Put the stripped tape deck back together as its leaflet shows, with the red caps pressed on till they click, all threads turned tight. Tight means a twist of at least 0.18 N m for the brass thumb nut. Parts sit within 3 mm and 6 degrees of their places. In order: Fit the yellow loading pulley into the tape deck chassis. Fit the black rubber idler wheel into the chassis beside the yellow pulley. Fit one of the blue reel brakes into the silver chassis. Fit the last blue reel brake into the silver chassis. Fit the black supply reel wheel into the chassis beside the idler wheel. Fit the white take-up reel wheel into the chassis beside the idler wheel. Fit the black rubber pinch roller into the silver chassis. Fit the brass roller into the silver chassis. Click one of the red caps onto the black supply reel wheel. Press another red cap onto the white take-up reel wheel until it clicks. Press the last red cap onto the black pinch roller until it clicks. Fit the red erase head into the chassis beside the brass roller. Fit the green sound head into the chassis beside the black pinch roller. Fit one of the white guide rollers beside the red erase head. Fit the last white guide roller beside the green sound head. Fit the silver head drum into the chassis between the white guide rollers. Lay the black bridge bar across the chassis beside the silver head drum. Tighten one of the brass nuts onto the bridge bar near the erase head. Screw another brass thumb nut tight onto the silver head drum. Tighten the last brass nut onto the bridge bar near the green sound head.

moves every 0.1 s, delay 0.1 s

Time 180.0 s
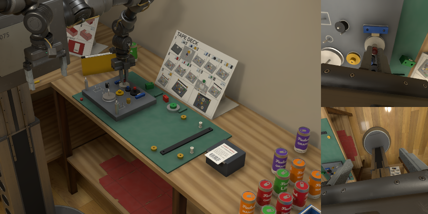C535 R409707579500600500428500430110e374623529 L454820764500600500587500549013e480697746

L500502500
L500500500
L500499500
hold
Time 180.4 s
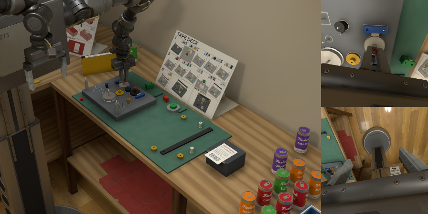C535 R409707580500600500428500430110e374623529 L454820764500600500587500549013e480697746

hold
L500499500501500500513
hold
L500499500500500500500
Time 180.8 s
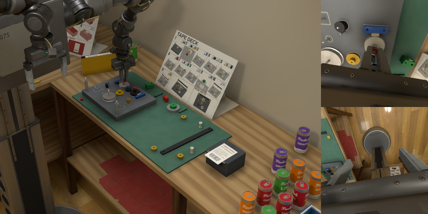C535 R409707580500600500428500430110e374623529 L454820764500600500587500549013e480697746

hold
L499499500
L498492500
L496481499500502500500
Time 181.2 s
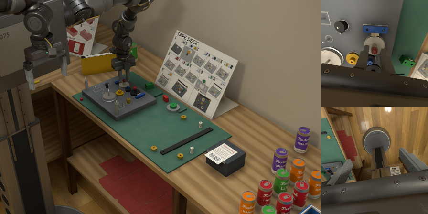C535 R409707580500600500428500430110e374623529 L454820764500600500587500549026e480697746

L484470494500509500500
L467464486500519500500
L451465480500528500500
L443470477500533500500
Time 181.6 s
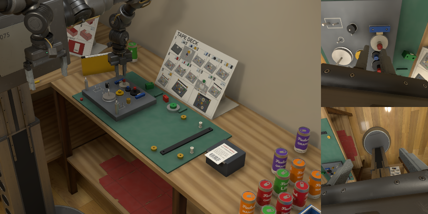C535 R410707580500600500428500430110e374623529 L450813763500600500591500542026e482692744

L437479475499536500500e481520513
L434488474499537500500e472533517
L436502474499537499500
L438516475499536500500
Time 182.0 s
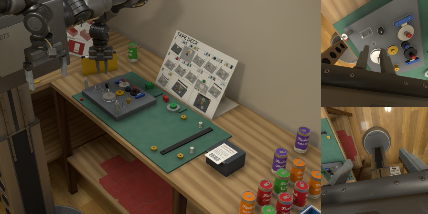C535 R409707580500600500428500430110e374623529 L426802753500600500600500495026e476697748

L446533479500531500500
L459547484500524500500
L473553489500515500500
L487550494500508500500
